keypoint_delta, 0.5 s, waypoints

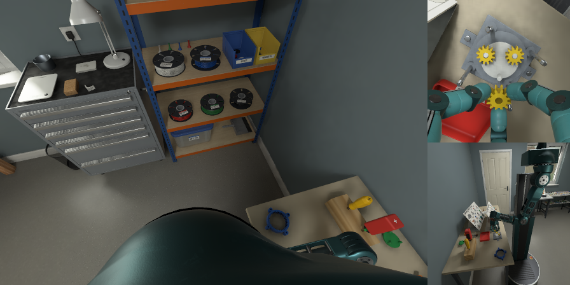R 352 750 -26, -1 100 -1, -28 1 96, 21, tips 0 -18 152, 16 9 152, -16 9 151. Base. Camera 856, 0 82 57, 100 0 0

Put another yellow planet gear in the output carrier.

R502543501494499514503499486t500511494i486492492m512492494 B500500500
